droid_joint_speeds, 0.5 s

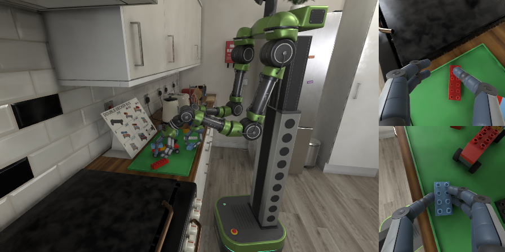R joints -21 0 102 47 -98 43, 459 54 940, 38 47 -80, 86 -49 12, 23, tips 0 -20 144, 12 19 146, -12 22 147. L joints -1 7 104 6 -64 116, 635 272 1009, 40 49 -78, 66 -74 -13, 44, tips 0 31 145, 12 -30 147, -12 -30 147. Torso joints 729. Base. Camera 558 1092 1460, -8 -93 -35, -100 9 0

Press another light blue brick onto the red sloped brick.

[-0.04, 0.04, 0.13, -0.02, 0.05, 0.26, 0.93, 0.000, -0.001, 0.001, 0.000, 0.000, 0.002, 0.000, 0.000, 0.000, 0.00, 0.00, 0.00, 0.00, 0.00, 0.00, 0.65, 0.000, 0.000, 0.000, 0.000, 0.000, 0.000, 0.000, 0.000, 0.000, 0.000, 0.000, 0.000, 0.000]
